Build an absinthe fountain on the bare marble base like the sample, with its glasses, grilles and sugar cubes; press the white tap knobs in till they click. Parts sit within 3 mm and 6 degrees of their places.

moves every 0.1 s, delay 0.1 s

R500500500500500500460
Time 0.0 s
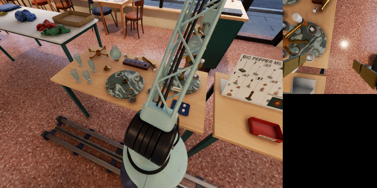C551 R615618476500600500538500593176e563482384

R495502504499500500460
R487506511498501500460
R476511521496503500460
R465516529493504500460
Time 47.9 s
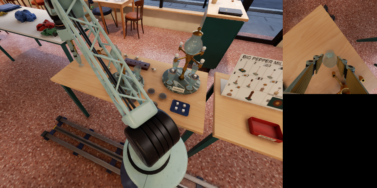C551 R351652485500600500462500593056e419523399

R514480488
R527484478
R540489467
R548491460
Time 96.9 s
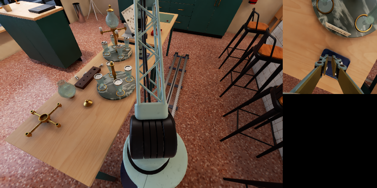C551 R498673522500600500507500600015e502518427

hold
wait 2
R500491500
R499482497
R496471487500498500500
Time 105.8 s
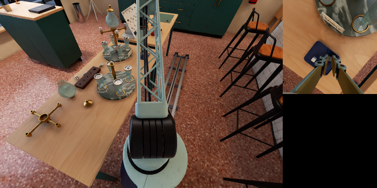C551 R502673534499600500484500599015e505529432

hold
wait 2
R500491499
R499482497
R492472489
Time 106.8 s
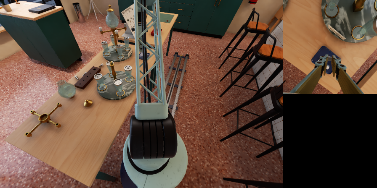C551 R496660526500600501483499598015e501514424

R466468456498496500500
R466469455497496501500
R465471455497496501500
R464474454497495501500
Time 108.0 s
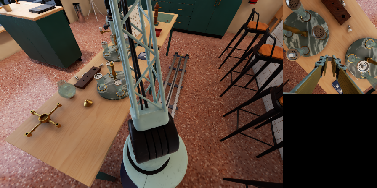C551 R452633469500600502464498593015e478471382

R467497458498497501500
R473499465498498501500
R479502472
R486506483498499501500
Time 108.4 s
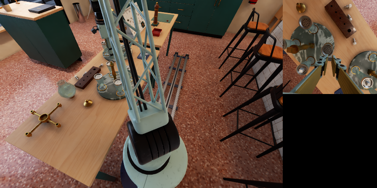C551 R439631451501600502460498592015e472465371

R493508492498499501500
R497505498
hold
R500500500
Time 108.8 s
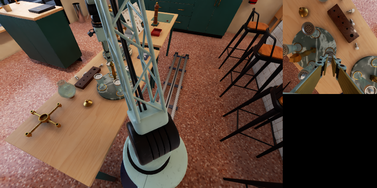C551 R435634446500600500459500591015e470465370

hold
hold
hold
R500507500
R500514500
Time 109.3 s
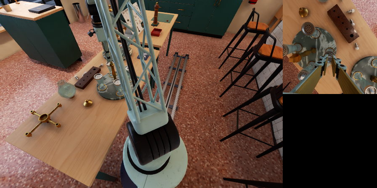C551 R435634447500600500459500591015e470465370

R500516500
R500511500
hold
hold
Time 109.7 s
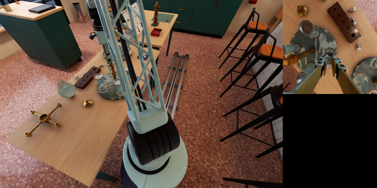C551 R435639447500600500459500591015e468468373

hold
R500500500500500500511
hold
hold
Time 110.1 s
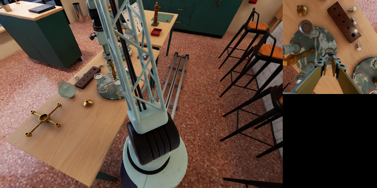C551 R435639447500600500459500591016e468468373

hold
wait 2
R501492501
R504484504500501500508
R515482514500503500500
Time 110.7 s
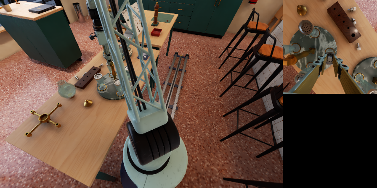C551 R435638447500600500459500591026e469467373

R526488526500506500500
R537495537499509500500
R543498542500511500500
R546501545500513500500
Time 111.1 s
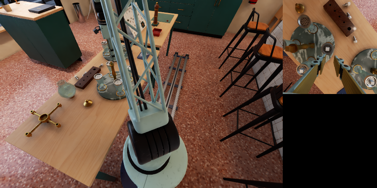C551 R445633456500600500466500594034e475467375

R546503545501514500500
R545508545501515499500
R544513543501516498500
R543518542502516498500
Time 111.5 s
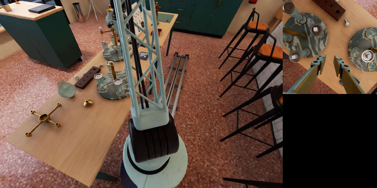C551 R463634474499600498485501599034e485474387

R542522541502516499500
R541524540502516499500
R541526541502516499500
R540528540502515499500
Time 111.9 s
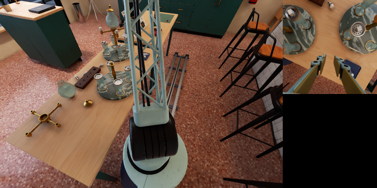C551 R480642491499600498508502600034e493484400

R540529539502514499500
R538531538502512498500
R536530536502511498500
R530526531503508499500
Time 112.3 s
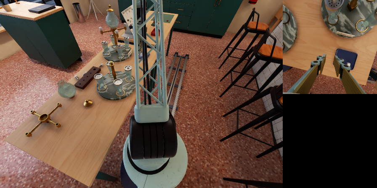C551 R496653507499600498527503596034e502499413

R525521524503506499500
R516513516503504499500
R509509510
R504504504
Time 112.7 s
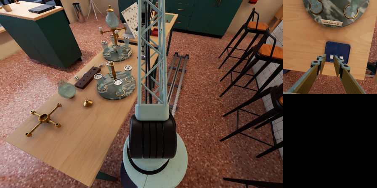C551 R507662517499600499537502593034e508510421

hold
hold
hold
R500509500
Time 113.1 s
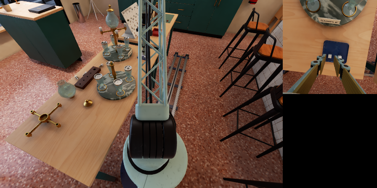C551 R508663518499600500537500593034e508510422

R500518501
R500523501
R499518500
R500512500
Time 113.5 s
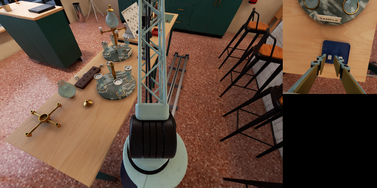C551 R508669518500600500537500593034e508513424

R500510500
hold
hold
hold
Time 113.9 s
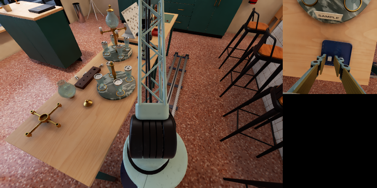C551 R508673518500600500537500593034e508516425

R500500500500500500476
hold
hold
hold
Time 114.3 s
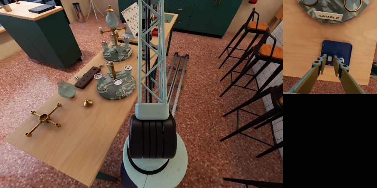C551 R508673518500600500537500593022e508516425

hold
hold
R500500500500500500495
R500500500500500500504
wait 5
R499491500
R497481498500501500500
R487471492500502500500
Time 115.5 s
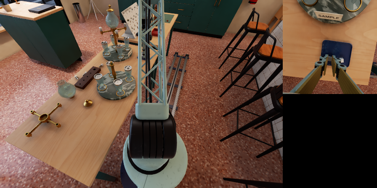C551 R508672518500600500537500593015e508515424

R475470486499503500500
R463467479499505499500
R455467475499506499500
R452467472499508500500
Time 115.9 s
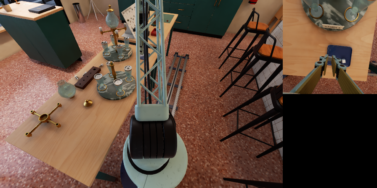C551 R499660513500600501541499591015e503504418

R452468472498508501500
R452469472498509501500
R452469472498509501500
R453470470498509501500
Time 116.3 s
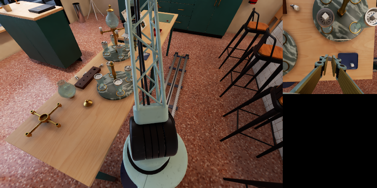C551 R479647502500600502552498586015e492491406

R454471468498510501500
R455473466498510501500
R456476463498510501500
R458480459498511501500
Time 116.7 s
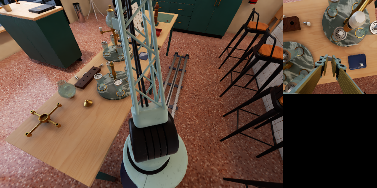C551 R461635489501600502563498578015e482481394

R460483455498511501500
R463486451498510501500
R466489449498510501500
R470494446498510501500
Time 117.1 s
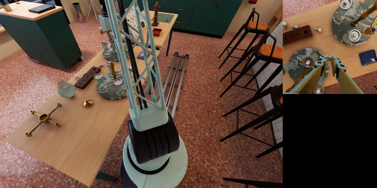C551 R444627471501600502574498567015e475471381

R473498444498510501500
R476503441498510501500
R478505440498510501500
R480507440498509501500
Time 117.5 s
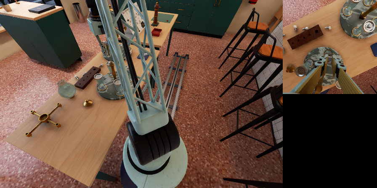C551 R433626448500600502583499556015e470463367

R481507440498508500500
R483507442498507500500
R484507446497506500500
R487508456497504501500
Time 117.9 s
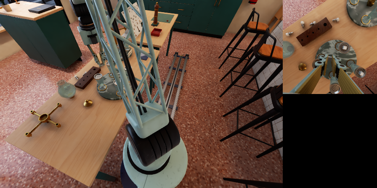C551 R425629424501600503589498545015e466457354

R489510466497503501500
R494510479
R497510490498501501500
R499506497
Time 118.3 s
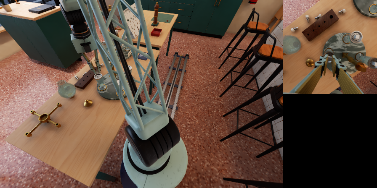C551 R421632409500600501591499541015e463455348

hold
hold
hold
R500508500
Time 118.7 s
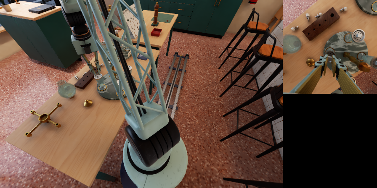C551 R421634409500600500591500541015e463456349

R500515500
R500516501
R500509500
R500504500
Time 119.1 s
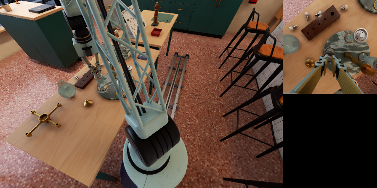C551 R421638409500600500591500541015e461458352

hold
hold
R500500500500500500511
hold
hold
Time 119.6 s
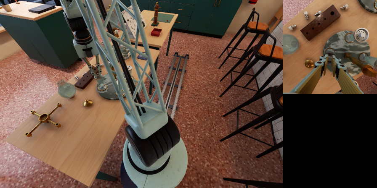C551 R421639409500600500591500541015e460458353

hold
hold
hold
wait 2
R500490500
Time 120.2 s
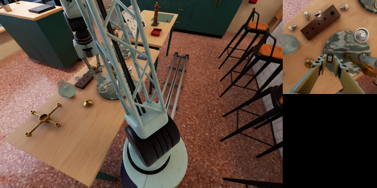C551 R421639409500600500591500541026e460458353

R500478501500501500508
R502461503500502500500
R504453508500503500500
R509450517500504500500
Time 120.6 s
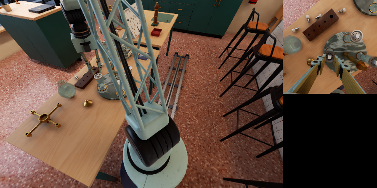C551 R421628409500600500592500539034e464455348

R514455527500504499500
R520469539499505499500
R525484547499506499500
R529500555500506500500
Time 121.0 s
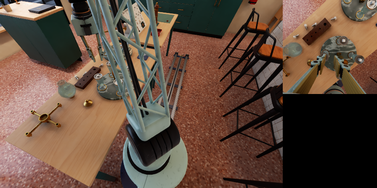C551 R427612422499600500594500533034e473451343

R530510556500507499500
R531519557501507499500
R530524556501508499500
R532526554502508499500
